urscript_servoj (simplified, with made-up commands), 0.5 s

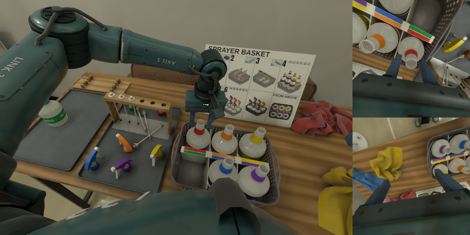R joints -18 123 23 120 -61 76 -142, 363 -315 1119, 0 0 -100, 0 100 0, 110. L joints 95 16 -108 88 -84 75 -97, 467 33 958, -1 1 -100, -23 97 1, 46. Torso joints 451. Base. Head 15 48. Camera 105 20 1377, 65 17 -74, 26 -97 0
right: servoj([-0.3114, 2.1541, 0.4026, 2.0934, -1.0669, 1.3321, -2.4718])
right: rq_move(0)
left: servoj([1.6595, 0.2826, -1.8790, 1.5380, -1.4685, 1.3008, -1.6850])
left: rq_move(149)
set_torso([0.451])
set_base([0.000, 0.000, 0.0000])
set_head([0.2607, 0.8377])

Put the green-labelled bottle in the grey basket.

right: servoj([-0.3123, 2.1559, 0.4038, 2.0937, -1.0661, 1.3315, -2.4705])
left: servoj([1.7536, 0.4445, -1.8420, 1.6641, -1.4309, 1.3723, -1.6778])
set_base([0.000, 0.000, 0.0005])
